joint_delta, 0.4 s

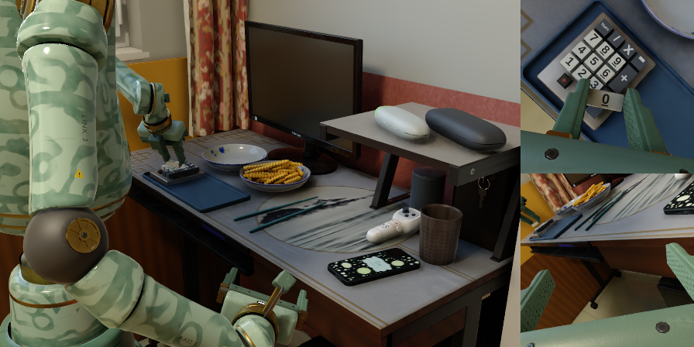R joints -13 37 -13 73 -57 75 -136, 317 -267 47, 50 86 -10, 82 -51 -27, 110. L joints 29 67 -74 123 43 -96 -34, 330 377 72, 35 38 -86, 73 -69 -1, 34. Torso joints 387. Base. Camera -31 -1086 579, 36 87 -35, 92 -38 -1

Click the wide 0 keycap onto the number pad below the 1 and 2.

L477605457517341724327466 B500500500
